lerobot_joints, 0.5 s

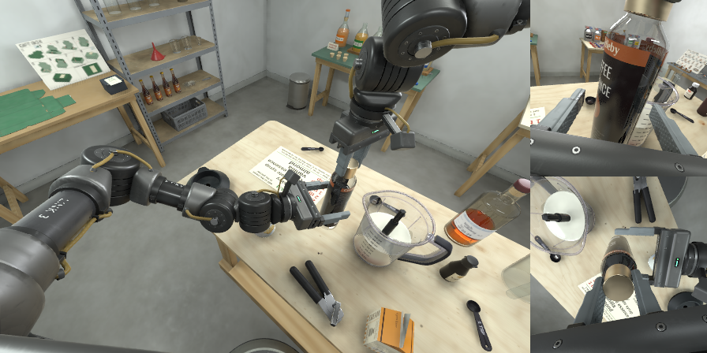R joints 123 19 -110 110 -71 26 143, 483 -142 341, -1 0 -100, -58 82 0, 34. L joints 69 18 -111 109 21 -23 -116, 480 -138 223, 36 -92 -17, -93 -36 0, 86. Torso joints 920. Base. Head 5 49. Camera 130 5 693, 66 6 -75, 9 -100 0
{"right_j1.pos": 122.6, "right_j2.pos": 19.4, "right_j3.pos": -110.4, "right_j4.pos": 109.5, "right_j5.pos": -71.4, "right_j6.pos": 26.3, "right_j7.pos": 143.5, "right_grip.pos": 31, "left_j1.pos": 69.2, "left_j2.pos": 17.9, "left_j3.pos": -111.2, "left_j4.pos": 108.7, "left_j5.pos": 21.1, "left_j6.pos": -23.0, "left_j7.pos": -115.8, "left_grip.pos": 78, "t1.pos": 919.9, "forward.pos": 0.0, "left.pos": 0.0, "turn_left.pos": 0.0, "pan.pos": 4.9, "tilt.pos": 48.6}

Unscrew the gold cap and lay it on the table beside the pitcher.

{"right_j1.pos": 122.8, "right_j2.pos": 19.4, "right_j3.pos": -110.3, "right_j4.pos": 109.6, "right_j5.pos": -71.5, "right_j6.pos": 26.5, "right_j7.pos": 143.5, "right_grip.pos": 24, "left_j1.pos": 68.7, "left_j2.pos": 14.9, "left_j3.pos": -110.3, "left_j4.pos": 104.9, "left_j5.pos": 20.1, "left_j6.pos": -22.6, "left_j7.pos": -114.6, "left_grip.pos": 78, "t1.pos": 920.0, "forward.pos": -0.1, "left.pos": 0.0, "turn_left.pos": 0.0, "pan.pos": 4.9, "tilt.pos": 48.6}
